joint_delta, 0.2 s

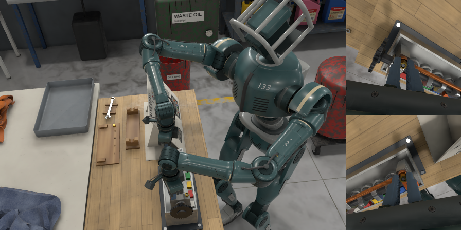R joints 112 33 -120 107 -77 69 114, 433 -137 186, 0 -1 -100, -74 -67 0, 14. L joints 79 10 -72 63 -106 98 33, 559 48 184, -1 -2 -100, -29 -96 2, 12. Torso joints 432. Base. Camera 968 645 1257, -43 -59 -68, -78 63 -5

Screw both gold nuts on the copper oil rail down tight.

R499496499495503505498515 L506507488505511490329488
